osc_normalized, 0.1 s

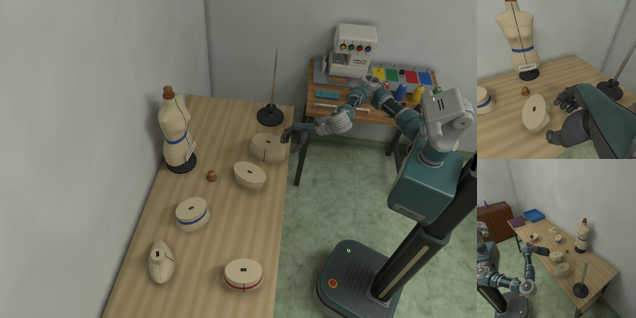R 512 57 1050, 21 54 -81, 92 -38 -1, 49, tips 11 22 126, 21 86 125, 4 86 125, -13 85 122, -29 104 101. Base. Camera 187 955 2113, 34 -53 -78, -84 -54 0

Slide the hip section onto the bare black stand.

[0.086, -0.073, -0.088, 0.001, 0.001, -0.158, -0.42, 0.001, -0.035, 0.000, 0.000, 0.036, 0.000, 0.000, 0.034, 0.000, -0.001, 0.035, 0.001, -0.002, 0.030, -0.010, 0.000, 0.000, 0.000]
